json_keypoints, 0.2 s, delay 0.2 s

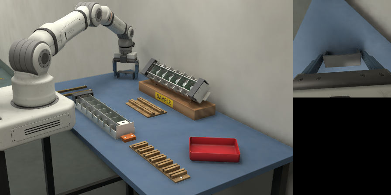R 716 339 20, 0 1 -100, 57 -82 -1, 105. Base. Camera -497 -1282 670, 60 72 -36, 77 -64 0
{"arm": {"points": [715.4, 337.9, 140.3, 680.0, 390.2, 20.6, 751.4, 287.5, 19.9]}, "base": [0.0, 0.0, 0.000]}

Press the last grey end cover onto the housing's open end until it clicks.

{"arm": {"points": [715.9, 338.0, 140.9, 697.3, 366.3, 21.0, 735.3, 311.6, 20.7]}, "base": [-0.2, 0.0, 0.000]}
